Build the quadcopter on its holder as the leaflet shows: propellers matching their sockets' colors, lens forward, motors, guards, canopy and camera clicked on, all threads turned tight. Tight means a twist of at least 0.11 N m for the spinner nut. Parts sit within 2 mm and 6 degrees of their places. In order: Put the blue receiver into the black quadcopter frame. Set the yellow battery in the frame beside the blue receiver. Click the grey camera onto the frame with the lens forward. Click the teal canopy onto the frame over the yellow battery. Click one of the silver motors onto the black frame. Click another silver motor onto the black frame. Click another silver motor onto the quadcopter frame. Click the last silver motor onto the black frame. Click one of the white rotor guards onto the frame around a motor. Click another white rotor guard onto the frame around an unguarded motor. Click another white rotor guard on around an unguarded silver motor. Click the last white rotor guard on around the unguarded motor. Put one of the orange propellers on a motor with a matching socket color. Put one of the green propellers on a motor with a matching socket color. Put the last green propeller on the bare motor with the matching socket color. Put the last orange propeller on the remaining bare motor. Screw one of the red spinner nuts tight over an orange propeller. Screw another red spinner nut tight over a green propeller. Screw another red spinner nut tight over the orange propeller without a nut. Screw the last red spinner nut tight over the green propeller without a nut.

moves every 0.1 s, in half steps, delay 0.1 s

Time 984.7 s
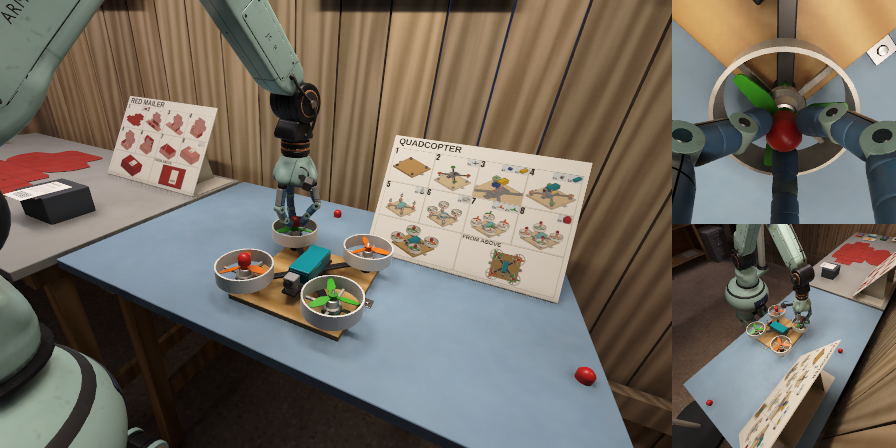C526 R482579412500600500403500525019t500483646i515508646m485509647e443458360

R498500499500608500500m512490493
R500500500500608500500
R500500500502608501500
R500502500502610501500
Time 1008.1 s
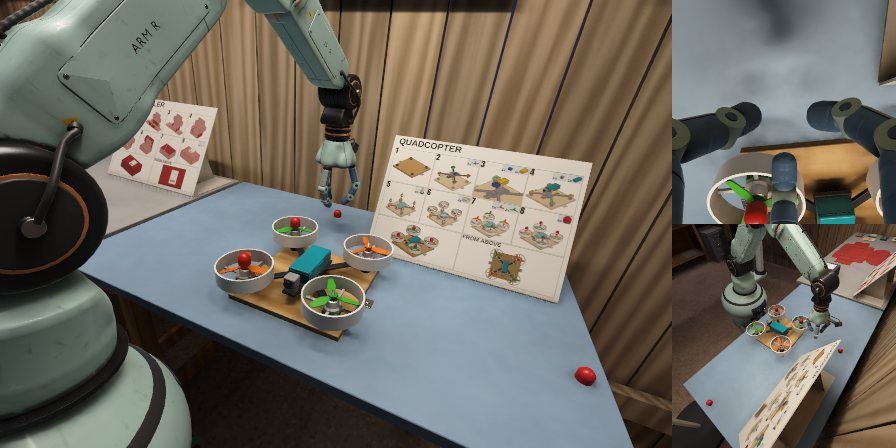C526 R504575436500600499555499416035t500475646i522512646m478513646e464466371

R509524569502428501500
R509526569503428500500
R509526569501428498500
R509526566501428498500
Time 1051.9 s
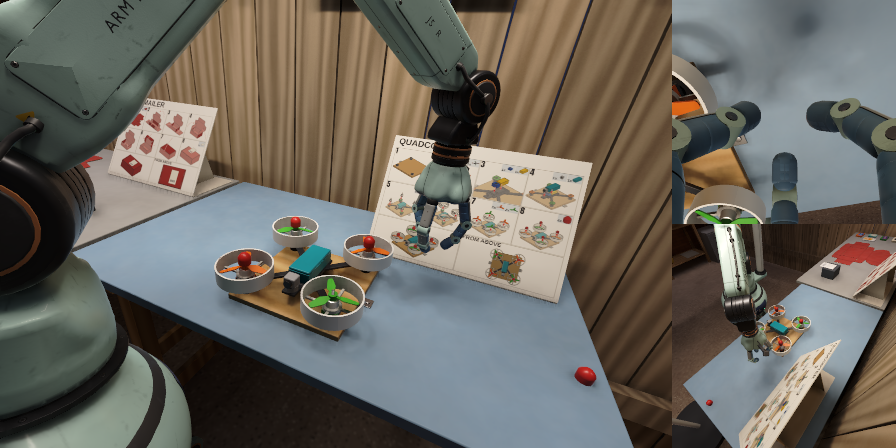C526 R552570376500600500540500409035t500474647i522512647m478513646e483462347

R585520437500450500500
R584520436500450500500
R581520434498450499500
R579520432500450497500
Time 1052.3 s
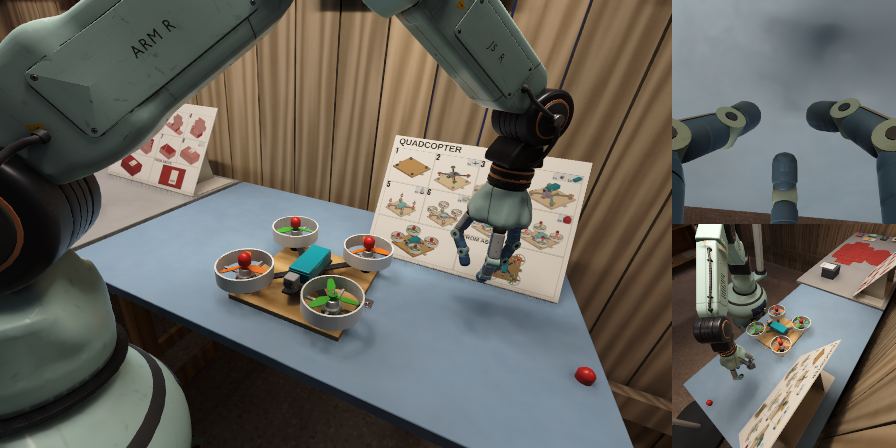C526 R571574362499600500572501430035t500474647i522512647m478513646e496471343

R577520431500450497500
R574522429498450499500
R573524430500452500500
R570528431500454500500
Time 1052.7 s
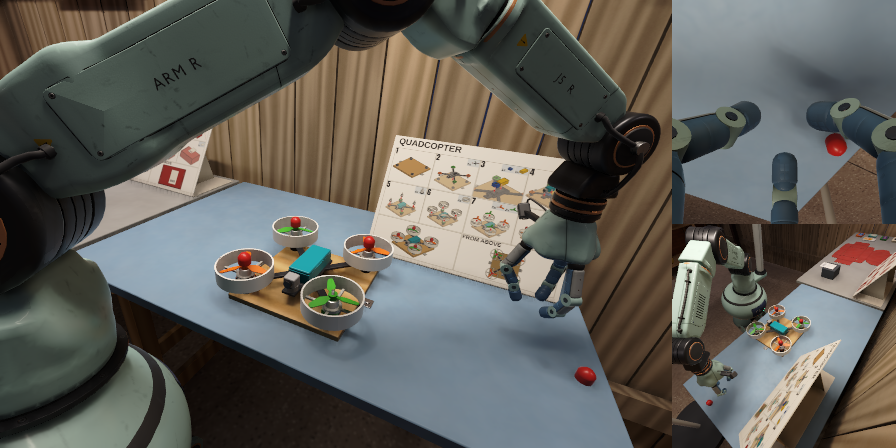C526 R588579347499600500593500462035t500474647i522512647m478513646e508483336

R558532443500458497500
R546536455500464497500
R532536469498472499500
R518532484500482500500
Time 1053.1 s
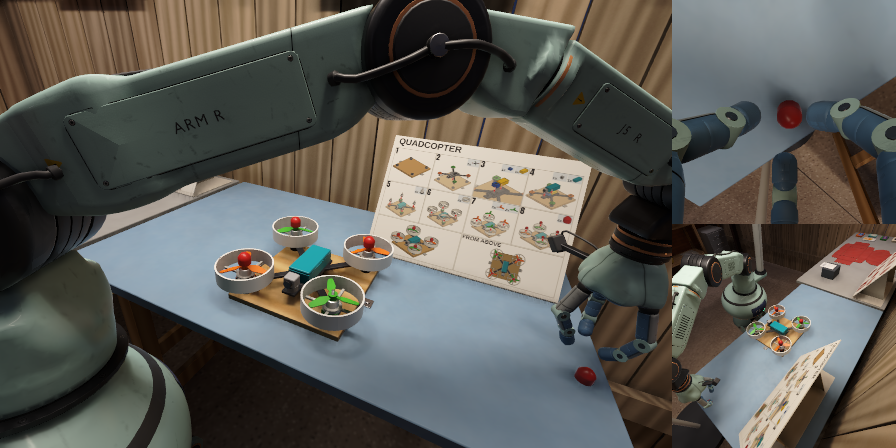C526 R601586334500600500600500493035t500474647i522512647m478513646e517499328

R508522493501490498500
R502510497500494497500
R500502500498498499500
hold
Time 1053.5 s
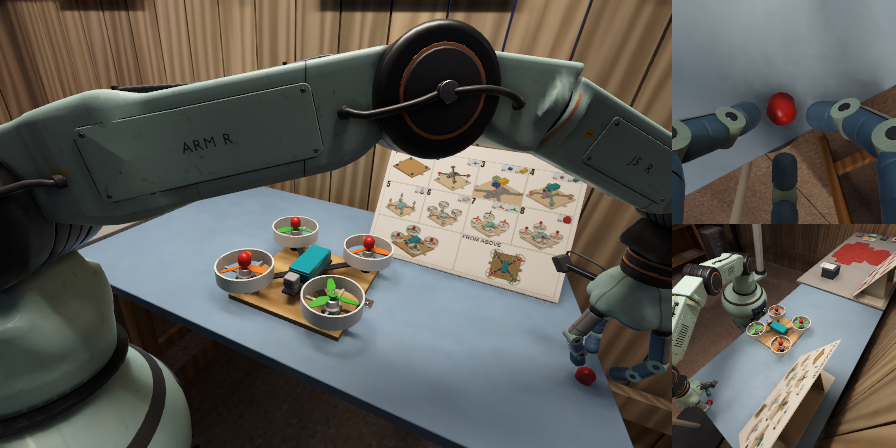C526 R603591331500600500600500503035t500474647i522512647m478513646e519504326

hold
hold
R500512500
R498526499
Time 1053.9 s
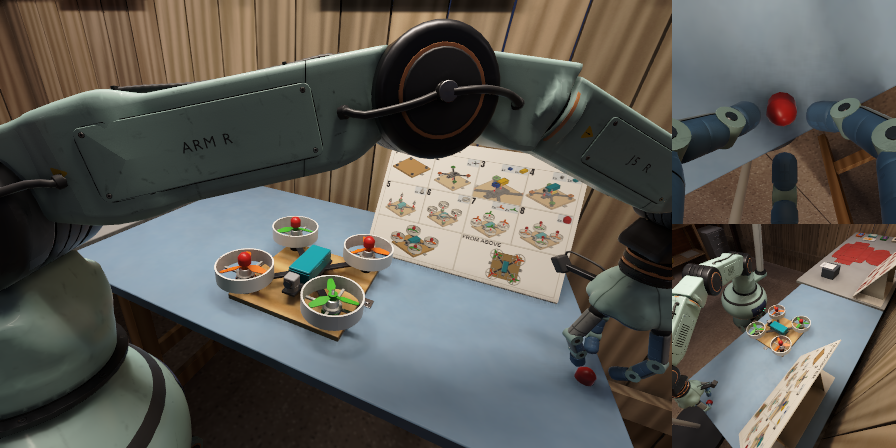C526 R603591331500600500600500503035t500474647i522512647m478513646e519504326

R498532499
R500528500
R502518501
R500510500
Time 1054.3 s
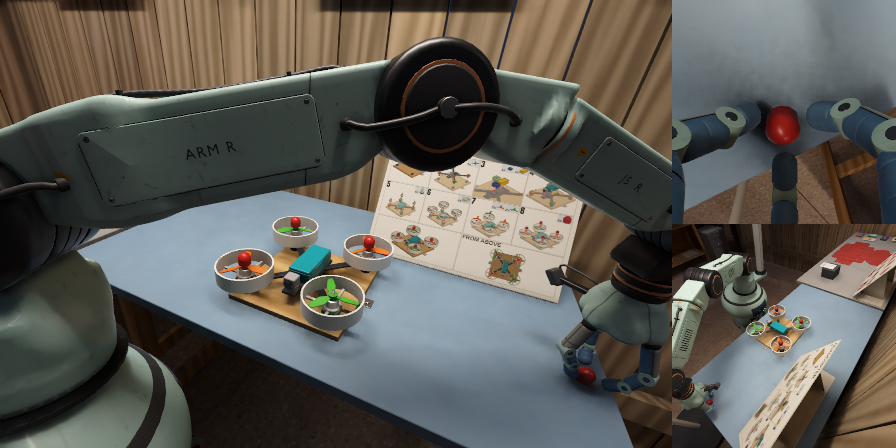C526 R603597331500600500600500503035t500474647i522512647m478513646e520507326

hold
R500500500
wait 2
Rt500506500i495497500m503498501
hold
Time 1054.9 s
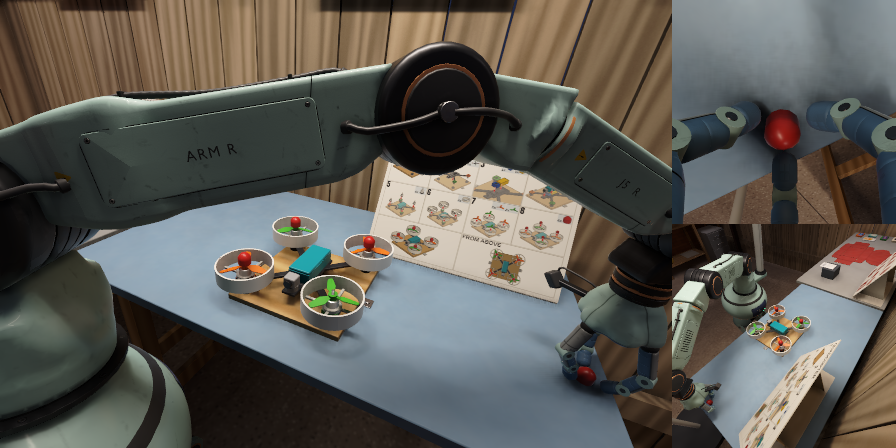C526 R603598331500600500600500503035t500474647i522512647m478513646e520508326

Rt500506500i495497500m503497501
Rt500506500i495497500m505497500
Rt500506500i495497500m505497500
Rt500506499i495497499m506497499
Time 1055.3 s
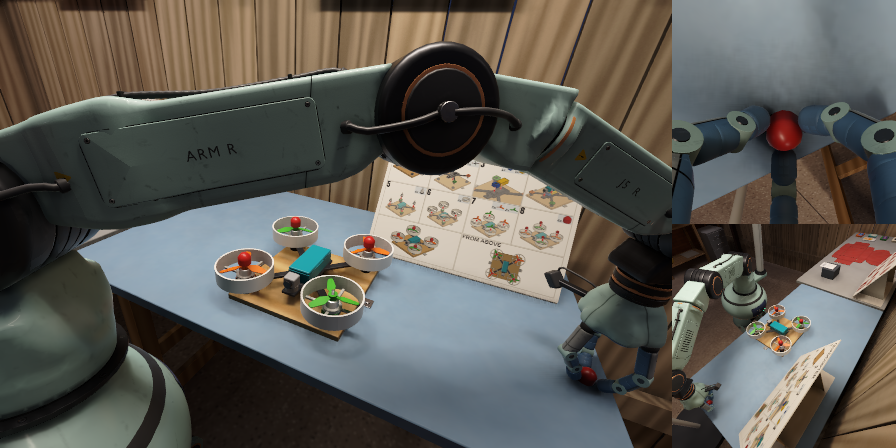C526 R603598331500600500600500503023t500482647i516509647m482511647e520508326

Rt500504498i494497497m506496497
Rt500509494i487493492m513492492
Rt500515492i481489488m519488488
Rt500516492i481489488m520489488
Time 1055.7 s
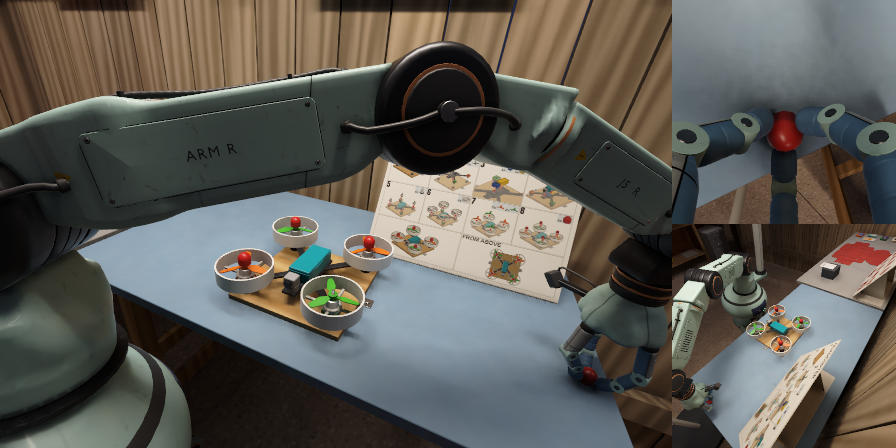C526 R603598331500600500600500503019t500484647i515508647m483509647e520508326

R500498500t500515493
R500486500
R497468500500494500500
R489452501500478500500
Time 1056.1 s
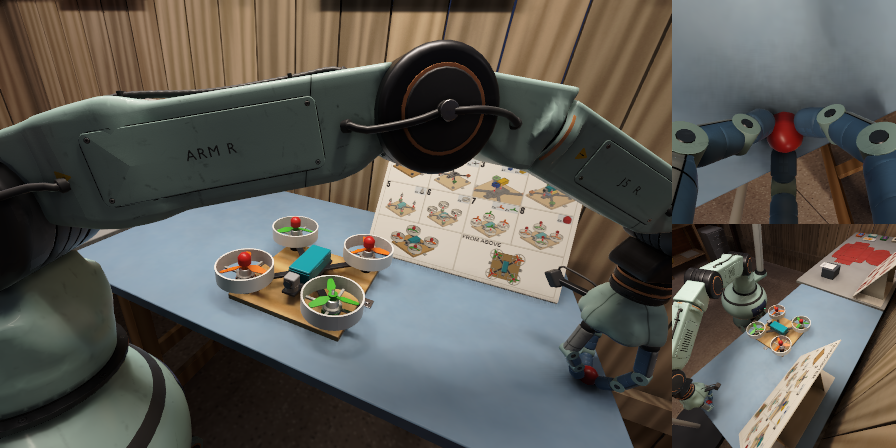C526 R603597331500600500600500503018t500485646i514508646m484509647e520507326

R476442504500460500500
R457440509500444500500
R442444512499432502500
R429454515499428502500
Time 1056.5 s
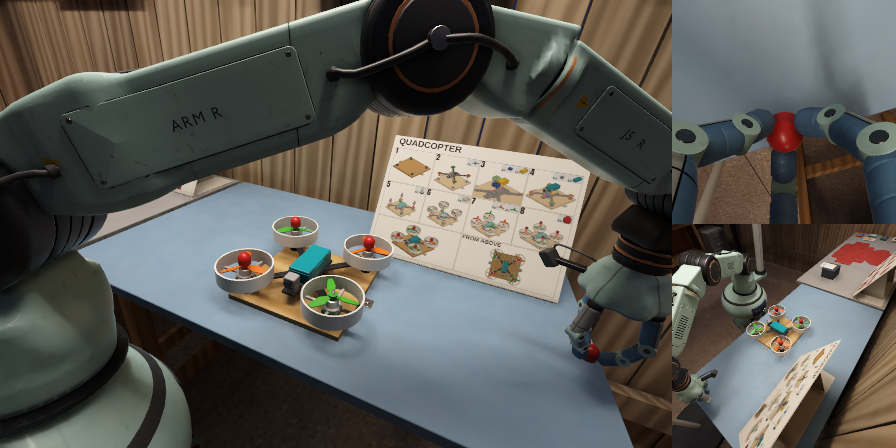C526 R598585332501600500595499531018t500485646i514508646m484509647e515493328

R421464516499426502500
R415474517499424502500
R415480517499426502500
R415486517499426502500
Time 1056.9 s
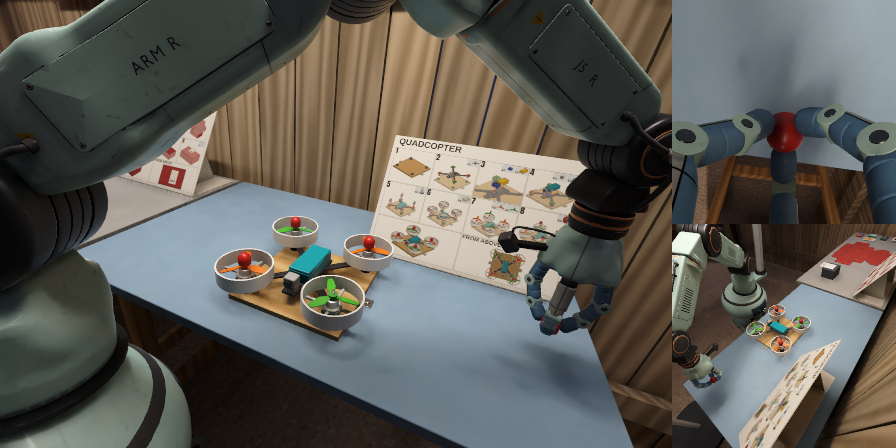C526 R581577336501600500564499577018t500485646i514508646m484509647e503474331

R417490518500426503500
R417492518499426504500
R414494519499426502500
R413498520499426502500
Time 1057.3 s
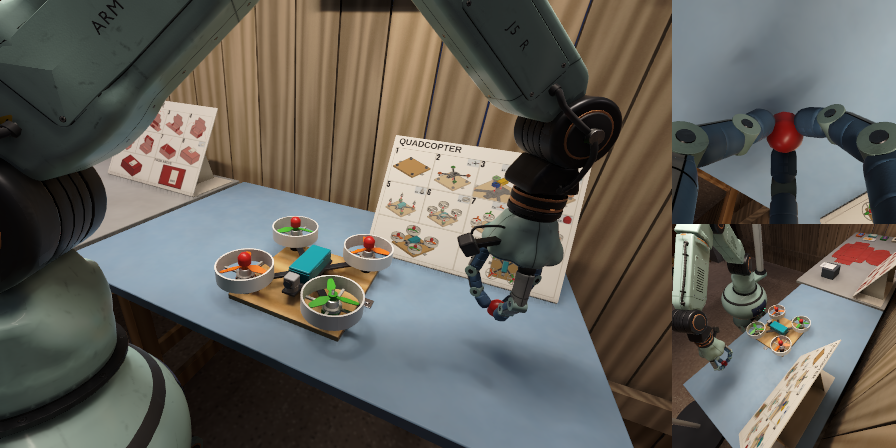C526 R562574340500600500513500599018t500485646i514508646m484509647e490462334

R412498517499426502500
R415498517499426502500
R415500517499426502500
R414500519499426502500
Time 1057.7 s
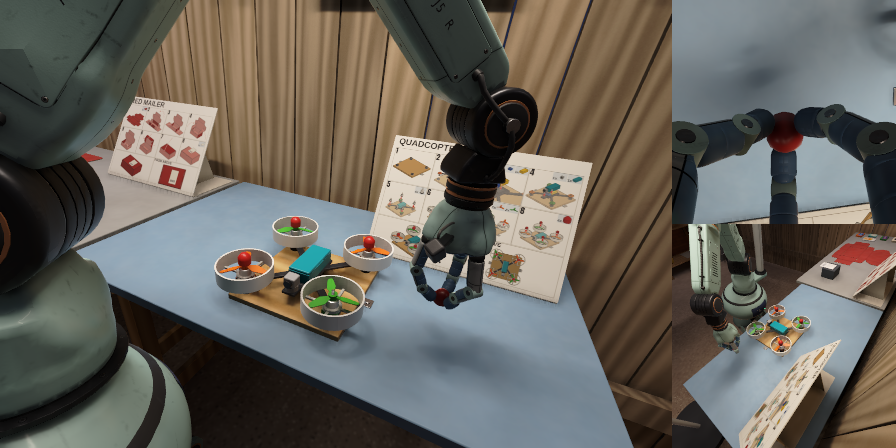C526 R543573344501600500457500590018t500485646i514508646m484509647e477453336

R412500517499426502500
R414500519500426503500
R414500519502426501500
R421502516500432500500
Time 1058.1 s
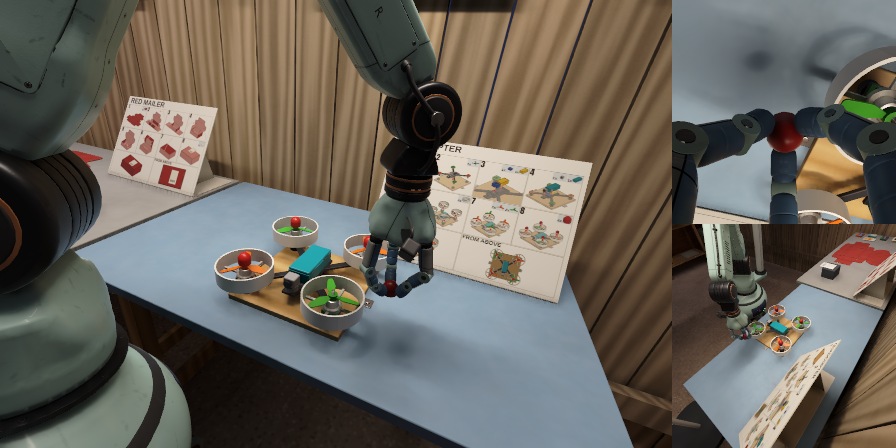C526 R524574348500600500416500554018t500485646i514508646m484509647e465447336

R430502514499440502500
R446502511500452503500
R458504508502462501500
R472504506500476500500
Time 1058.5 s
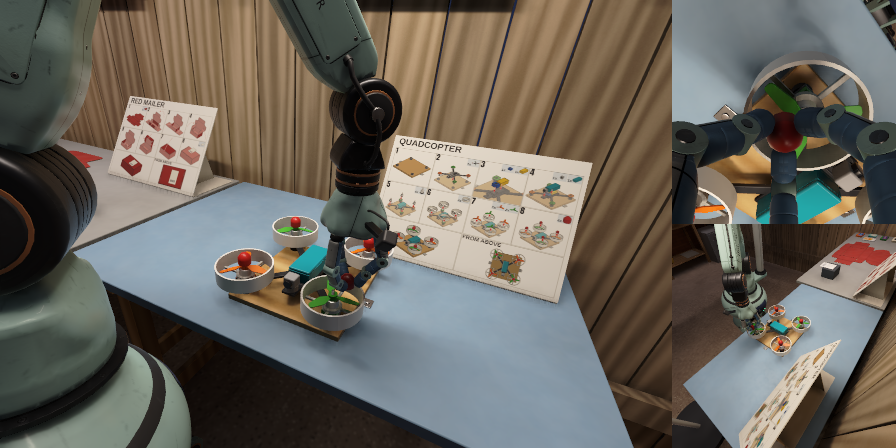C526 R509574351500600500401500511018t500485646i514508646m484509647e456443335

R485504503499488502500
R493502502499492502500
R496502502502496501500
hold
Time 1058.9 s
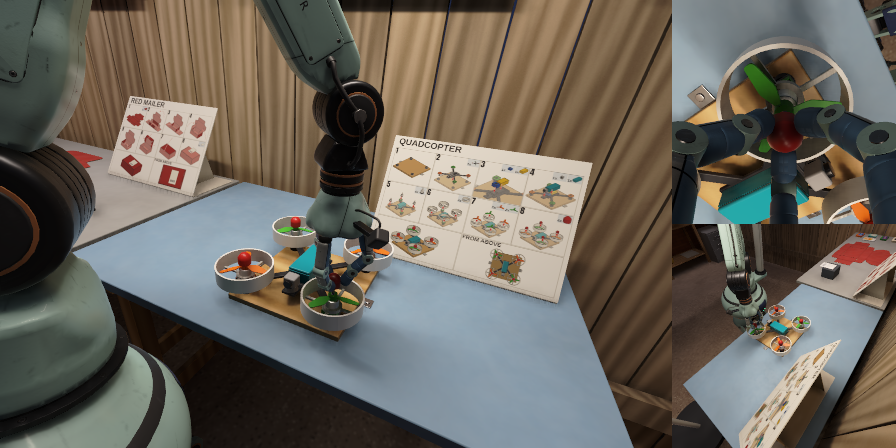C526 R505575352500600500400500497018t500485646i514508646m484509647e454443335

R500502500500500500500
hold
R500500500
hold
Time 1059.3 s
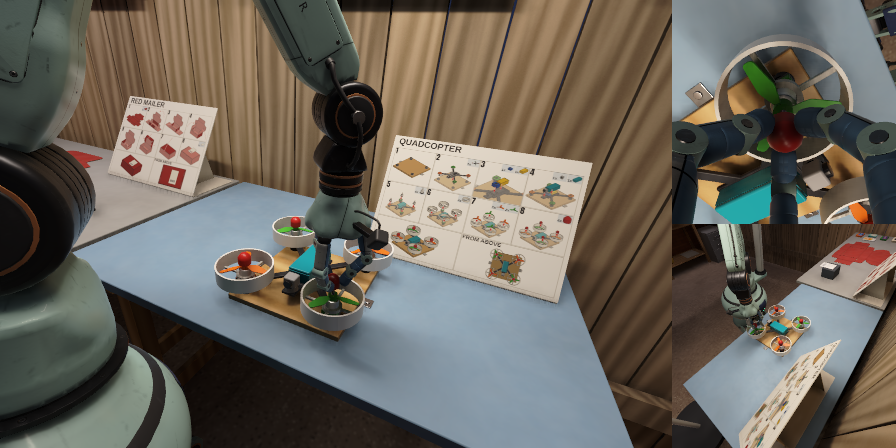C526 R504575352500600500400500497018t500485646i514508646m484509647e454443335

R501504498
R504508498
R503510500t500514493m520490489
R500510500
R500510500
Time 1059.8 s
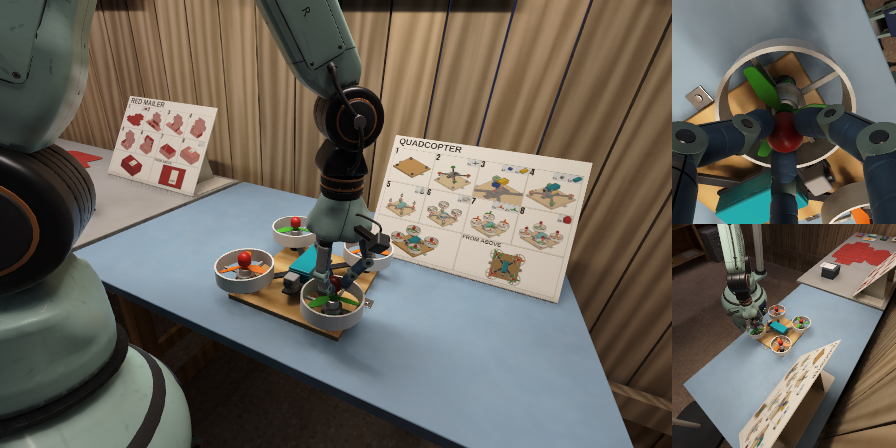C526 R505576352500600500400500497018t500485646i514508646m484509647e455443336

R500510500
R500510500
R500508500
hold
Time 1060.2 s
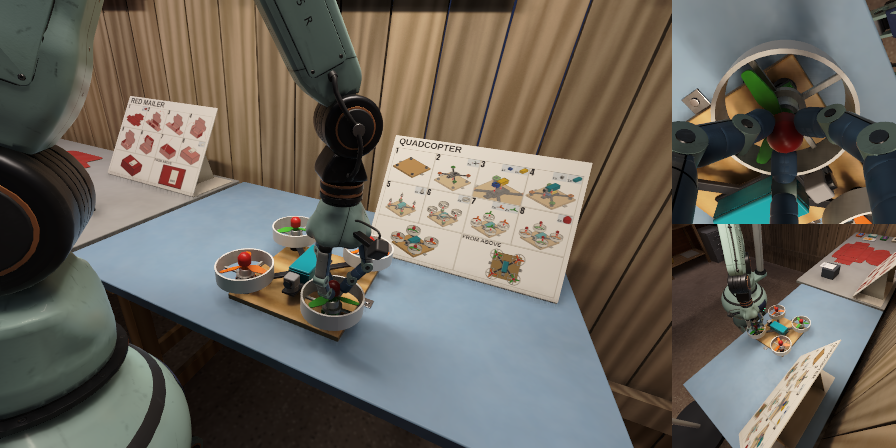C526 R505578352500600500400500497018t500485646i514508646m484509646e457444337

hold
R500506500500516500500
R500506500500536500500
R498506499500564500500
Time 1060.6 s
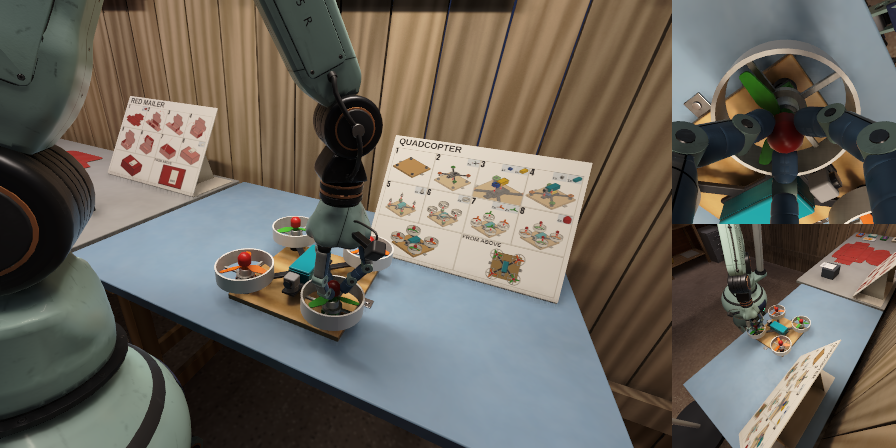C526 R505578352500600500400500506018t500485646i515508646m484510646e457444337

R498506499500590500500
R498506499500602500500i480491489m519489489
R498506499500604500500
R498506499502606501500
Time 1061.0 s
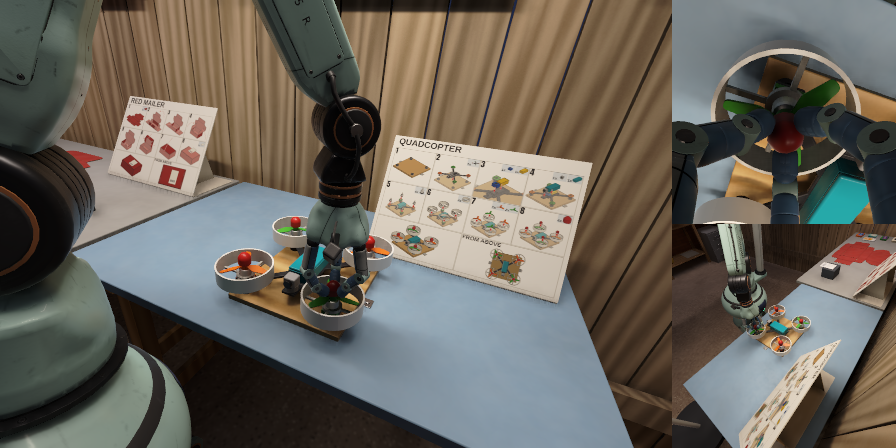C526 R504578352501600500425500566018t500485646i515508646m484510646e457444337

R498506499502606501500
R498506499500604500500
R499506502500606500500
R499506502502604501500
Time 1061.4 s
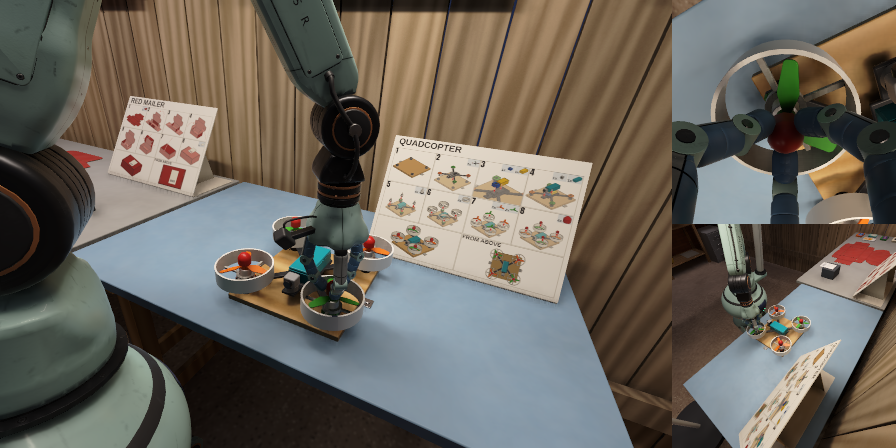C526 R504578352501600500494500600018t500485646i515508646m484510646e456444337

R500506500502604501500
R500506500500604500500
R499506502500604500500
R500506500502606501500
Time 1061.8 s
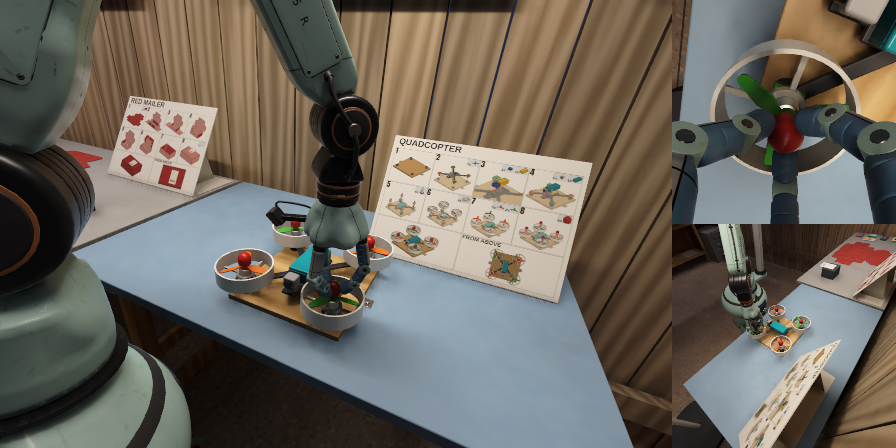C526 R504578352501600500566500575018t500485646i515508646m484510646e456444337

R500506500502604501500
R502506501502604501500
R502506501500606500500
R502506501500606500500
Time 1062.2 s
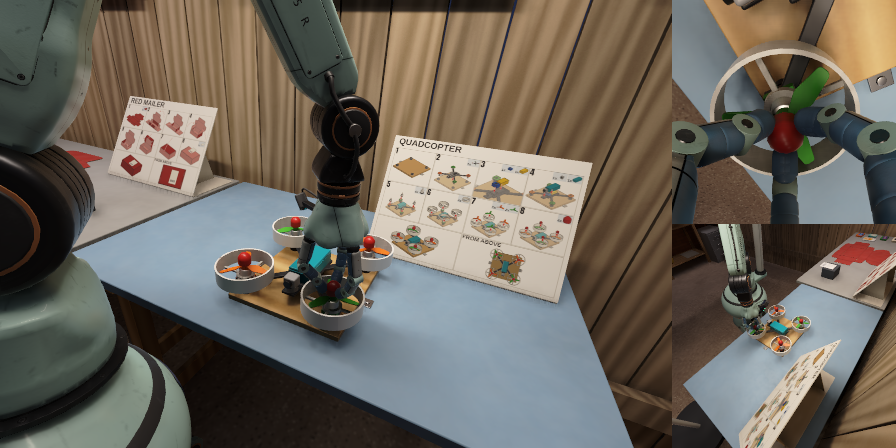C526 R504578352500600500600500506018t500485646i515508646m485510646e456444337

R502506501502606501500i479492488m518488489
R500506500502606501500
R501506498500606500500
R501506498500606500500
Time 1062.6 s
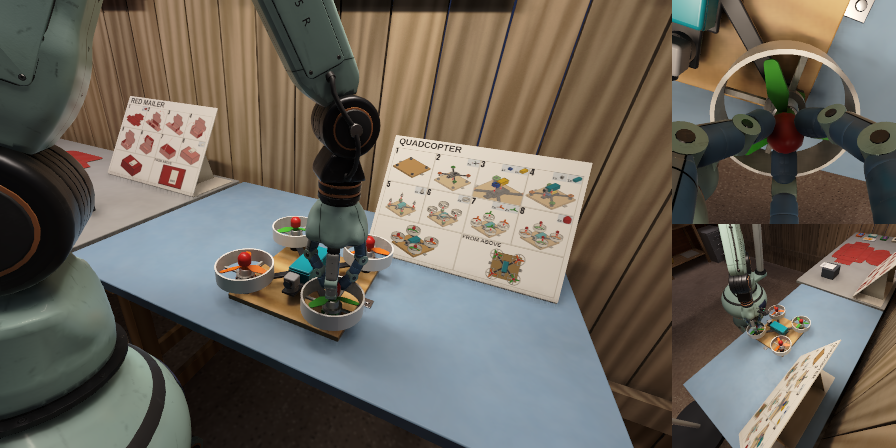C526 R504579353500600500575500433018t500485646i514508646m484509646e457444337

R501506498500606500500
R501506498502604501500
R501506498502604501500
R501506498500606500500
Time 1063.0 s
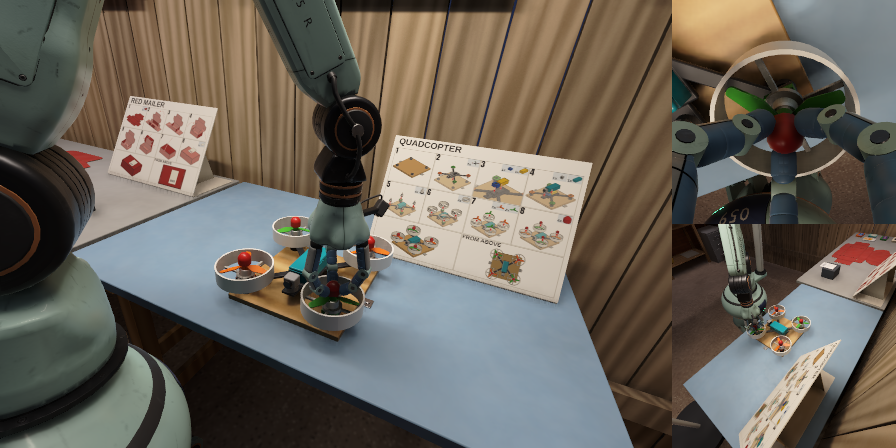C526 R505579353500600500505500400018t500485646i514508646m484509646e457444337

R501506498500606500500
R500506497500606500500
R500506497500600500500
R498506499500584500500
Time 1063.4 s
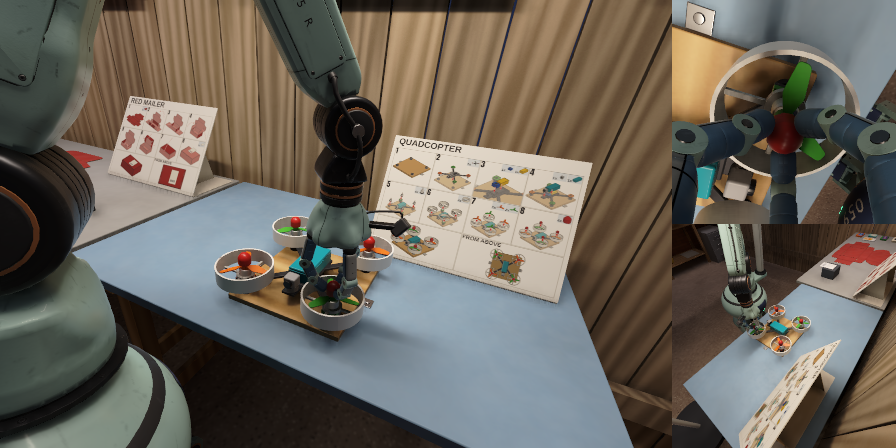C526 R505579352500600500433500426018t500485646i514508646m484509646e457444337

R500504500500562500500i481491489m520490489
R500506500500534500500
hold
hold
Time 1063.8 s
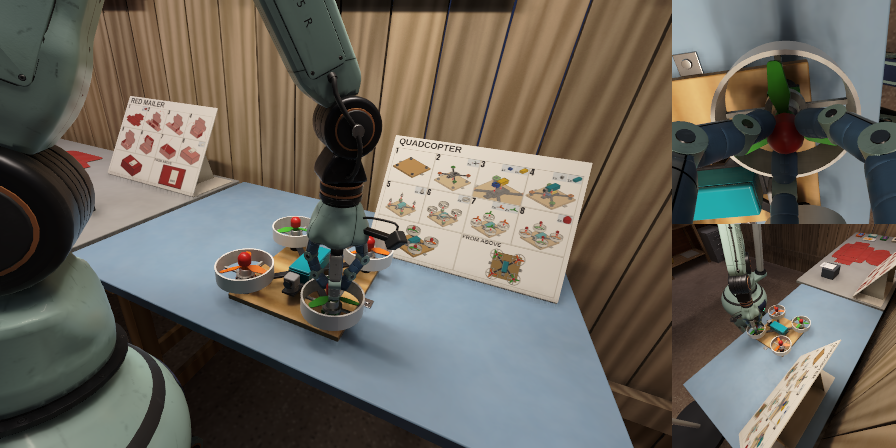C526 R505579352500600500411500455018t500485646i514508646m484510646e457444337

R498504499t500510495i485493492m515492492
R498504499500498500500t500504499i495497498m505497498
R497502500500494500500t500499500i501501500m499500500
R496500499500482500500t500497500i502502500m498502500
R496500499499446502500t500496500i503502500m496502500
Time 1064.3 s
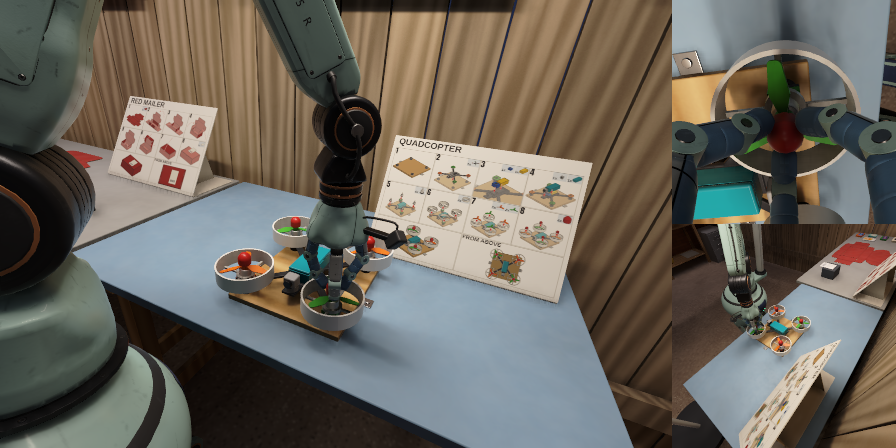C526 R505578352501600500411501454020t500484647i516509646m483510646e457444337

R498500499499412502500m497502500
R500500500500396500500t500499499i502501500m499501500
R500500500500392500500
R500500500498392499500m501500500
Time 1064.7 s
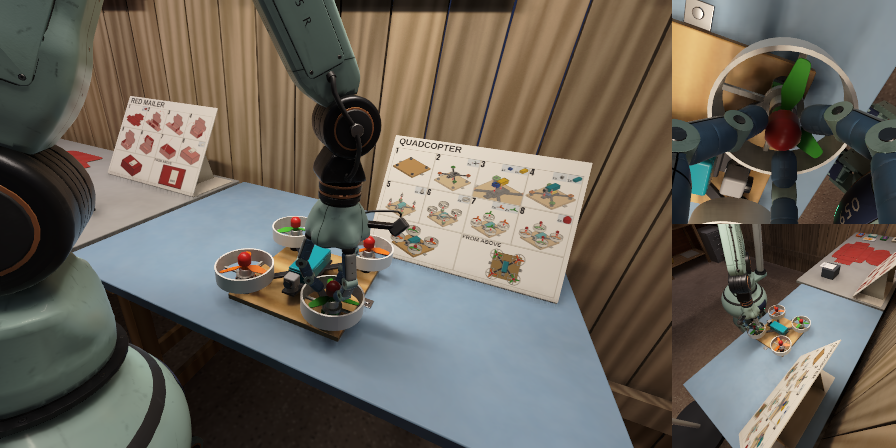C526 R504578352500600500451500413027t500480646i518511646m480512646e457444337

R500500500498392499500t500499500
R500500500500392500500t500498500
R500500500500394500500i501501500
R500500500500392500500m499500500
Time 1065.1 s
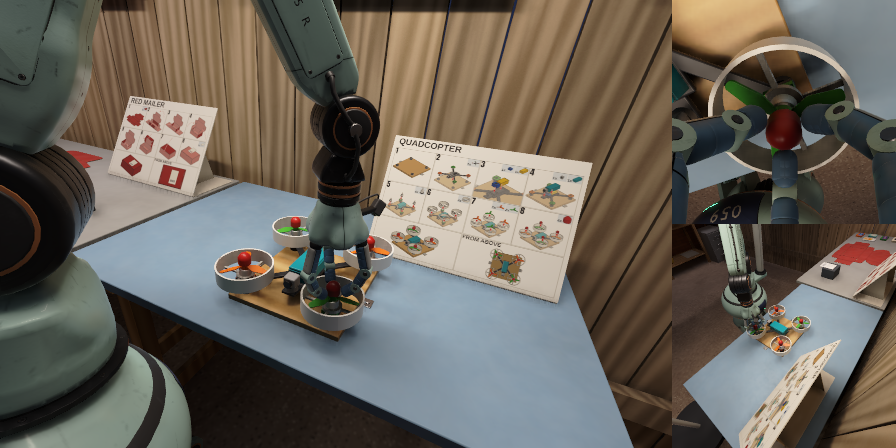C526 R504578352500600500530500405028t500479646i519511646m481512646e456444337

R500500500500392500500
R500500500499392502500
R500500500497392500500t500500501
R502500501498392499500
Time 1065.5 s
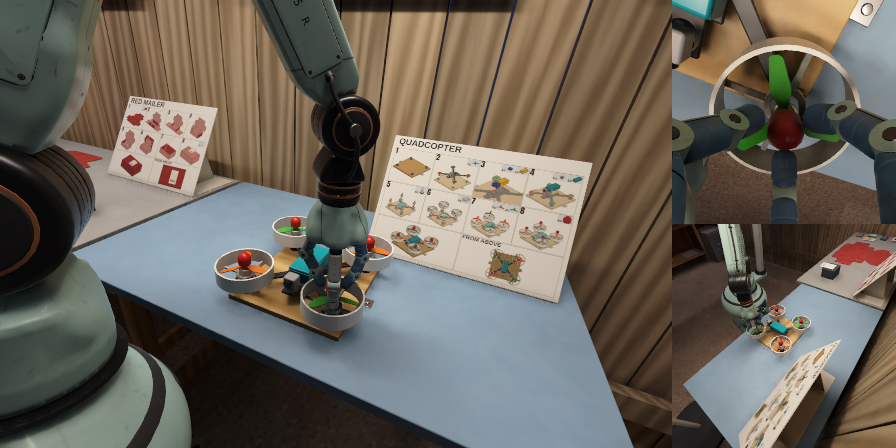C526 R504578352500600500590500457030t500477646i520512646m480512646e457444337

R500500500500398500500
R500500500500422500500
R500500500500450500500
R500500500500472500500
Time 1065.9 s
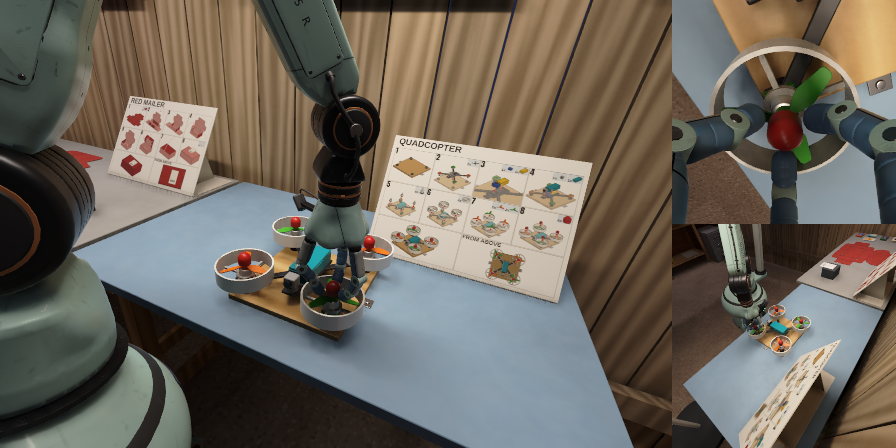C526 R504578352500600500596500527030t500477647i520512646m480512646e456444337

R500500500500486500500
hold
hold
Rt500506500i496498500m504498500
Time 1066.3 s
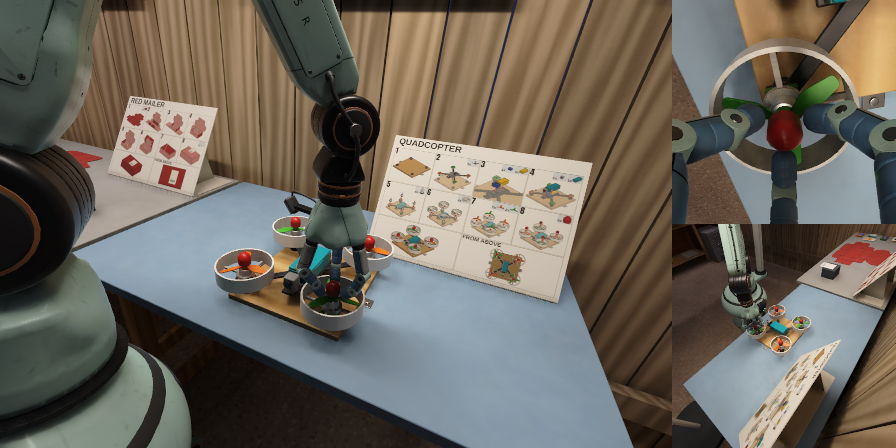C526 R504578352500600500591500540030t500477647i520512646m480512646e456444337

hold
Rt500506500i496498500m504498500
R502498501500502500500t500501499i496497500m504497500
R502498501500504500500t500500499i500499500m502499500
